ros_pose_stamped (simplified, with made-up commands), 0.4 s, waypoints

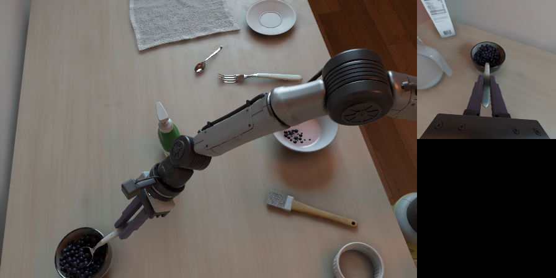R 576 444 89, 37 64 -67, 87 -50 0, 14. Camera 274 498 828, 31 -37 -88, -85 -52 -7
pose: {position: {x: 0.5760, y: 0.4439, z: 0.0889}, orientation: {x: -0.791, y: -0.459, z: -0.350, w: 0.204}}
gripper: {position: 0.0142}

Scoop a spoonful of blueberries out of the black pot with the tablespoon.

pose: {position: {x: 0.5716, y: 0.4355, z: 0.0804}, orientation: {x: -0.744, y: -0.431, z: -0.441, w: 0.257}}
gripper: {position: 0.0000}
